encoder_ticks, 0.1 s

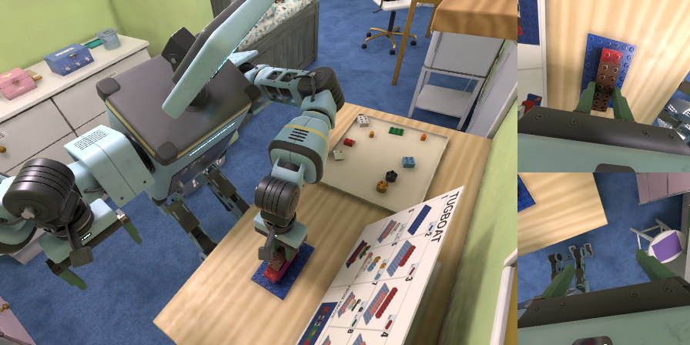R joints 48 102 25 131 125 -109 48, 301 -378 224, 0 0 -100, 0 -100 0, 110. L joints 142 -4 -104 77 -69 79 -6, 495 -94 68, 0 0 -100, -99 -11 0, 31. Torso joints 283. Base. Camera 743 -357 718, -52 47 -71, 75 66 -11
2590,3204,2329,3540,3471,810,2599,110,3661,1998,864,2925,1258,2950,1977,31,283,0,0,2048

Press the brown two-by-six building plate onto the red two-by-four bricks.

2591,3204,2329,3540,3471,809,2599,110,3656,1998,860,2926,1254,2945,1979,0,283,0,0,2048
